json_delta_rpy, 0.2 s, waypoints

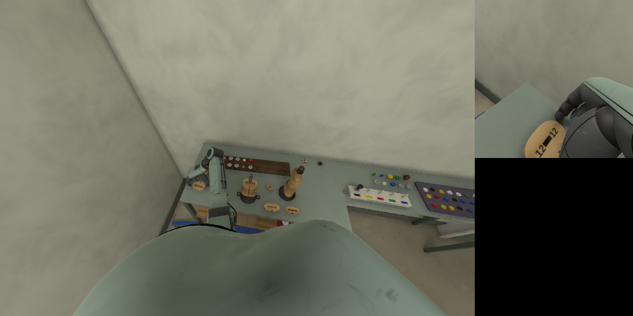R 576 -145 18, -12 11 -99, 64 77 0, 62, tips 21 0 149, 20 110 150, 8 52 90, -13 48 80. Base. Head -40 54. Camera 85 -46 887, 46 -38 -80, -64 -77 0

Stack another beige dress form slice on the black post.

{"arm": {"position": {"x": -1.7, "y": 1.1, "z": -5.8}, "rotation": {"roll": 1.0, "pitch": -0.5, "yaw": 0.2}, "grip": 0.38, "thumb": {"thumb_x": -2.1, "thumb_y": 12.0, "thumb_z": -0.1}, "index": {"index_x": 0.0, "index_y": -12.4, "index_z": 0.0}, "middle": {"middle_x": 0.1, "middle_y": 0.0, "middle_z": 0.9}, "ring": {"ring_x": 0.0, "ring_y": 0.1, "ring_z": 0.5}}}
